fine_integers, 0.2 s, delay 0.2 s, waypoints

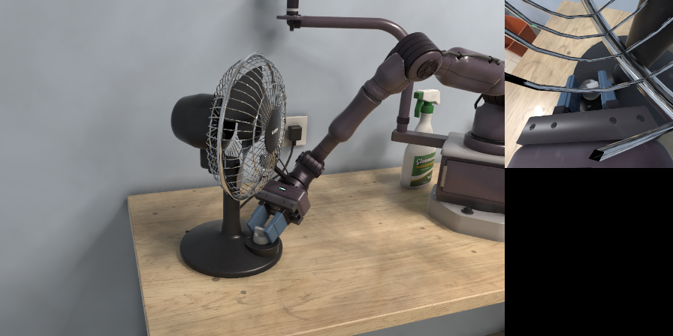R 413 -379 61, 84 -19 -51, -22 -98 1, 31. Camera 1136 -37 496, -83 -42 -36, -46 89 2
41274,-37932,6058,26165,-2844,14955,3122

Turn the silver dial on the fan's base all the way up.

41187,-38044,6081,25177,-5046,14470,0
